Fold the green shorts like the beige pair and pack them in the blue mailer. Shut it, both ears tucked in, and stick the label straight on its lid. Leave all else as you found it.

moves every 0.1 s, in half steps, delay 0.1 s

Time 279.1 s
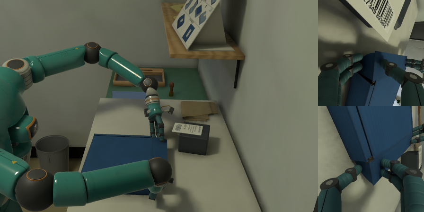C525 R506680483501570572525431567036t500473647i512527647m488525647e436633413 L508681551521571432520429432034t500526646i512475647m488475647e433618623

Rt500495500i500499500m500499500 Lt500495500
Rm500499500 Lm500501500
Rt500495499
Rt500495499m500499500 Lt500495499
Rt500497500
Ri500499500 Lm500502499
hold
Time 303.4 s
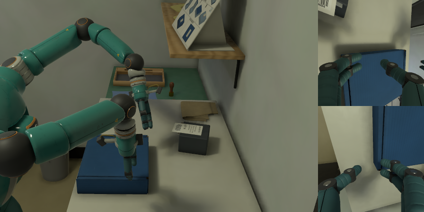C525 R485659472508597521496479598037t500472645i512527647m488526647e428605406 L495659538524580445495445417037t500528645i512474647m488474647e428592618

L502486450450486494500e496526522
L508484462450480494500e494530526
L516478476452474494500e494530524
L524482494456468494500e492532526
L528484510460462494500
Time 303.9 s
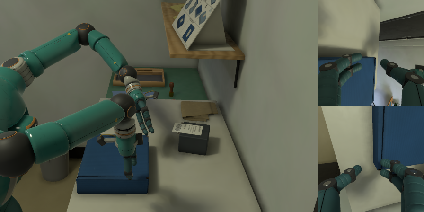C525 R485659472508597521496479598037t500472645i512527647m488526647e428605406 L497654528540551424504416446037t500528645i512474647m488474647e427598623

L532492528464456496500
L532502544470454498500e488532526
L531510558478452500500e486534528
L525522570484450502500e488526520
L517528574488452504500e488518516
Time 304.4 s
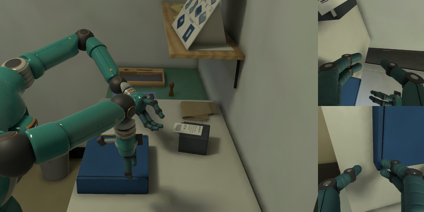C525 R485659472508597521496479598037t500472645i512527647m488526647e429605406 L507654542575529440520404479037t500528645i512474647m488474647e423607631

L509534574494456506500e488518516
L503536572500460508500e488518516
L499534566502464510500e490514512
L495532556502470508500
L490526546502476506500
